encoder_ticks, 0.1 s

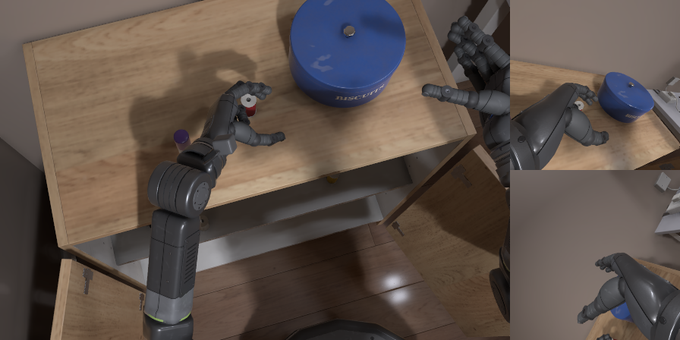R joints 35 13 -5 138 8 -69 110, 532 -171 634, 71 69 14, 70 -70 -10, 96, tips 15 -12 123, 21 106 124, 4 106 125, -13 107 122, -28 104 102. L joints 44 18 -18 100 51 -65 51, 597 50 435, 4 -84 -54, -100 -4 0, 66, tips 15 -6 124, 24 -87 126, 6 -88 125, -10 -40 67, -21 -40 59. Torso joints 185. Camera 252 171 1306, 28 -8 -96, -27 -96 0
2446,2190,1995,3619,2141,1264,3304,96,15,-12,123,21,106,124,4,106,125,-13,107,122,-28,104,102,2552,2248,1844,3188,2630,1305,2628,66,15,-6,124,24,-87,126,6,-88,125,-10,-40,67,-21,-40,59,185

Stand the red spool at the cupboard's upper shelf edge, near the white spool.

2446,2190,1995,3619,2141,1264,3304,96,15,-12,123,21,106,124,4,106,125,-13,107,122,-28,104,102,2618,2241,1836,3089,2729,1291,2529,67,15,-6,124,24,-88,126,6,-88,125,-10,-41,66,-22,-39,59,185
